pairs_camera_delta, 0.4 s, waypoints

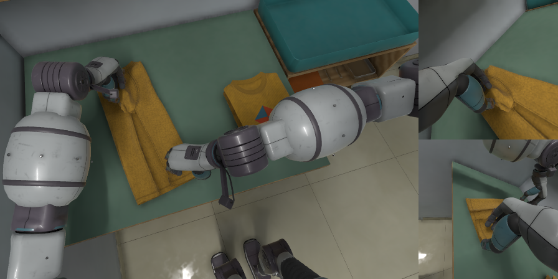R -56 91 683, -2 38 92, -95 -29 10, 38, tips 21 29 153, 30 87 155, 5 87 155. L -289 -152 770, -3 35 94, -8 93 -35, 30, tips 22 -33 153, 30 -83 155, 6 -83 154. Base. Camera 721, 2 -38 -93

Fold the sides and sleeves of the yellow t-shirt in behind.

R: position x=+0 y=+0 z=+0 grip=+1 thumb thumb_x=+0 thumb_y=+0 thumb_z=+0 index index_x=+0 index_y=+0 index_z=+0 middle middle_x=+0 middle_y=+0 middle_z=+0 | L: position x=+1 y=+10 z=+26 rotation rx=-0.3 ry=+0.2 rz=-0.7 grip=-1 thumb thumb_x=+0 thumb_y=+0 thumb_z=+0 index index_x=+0 index_y=+0 index_z=+0 middle middle_x=+0 middle_y=+1 middle_z=+0 | base forward=+0 left=+0 turn_left=+0.0
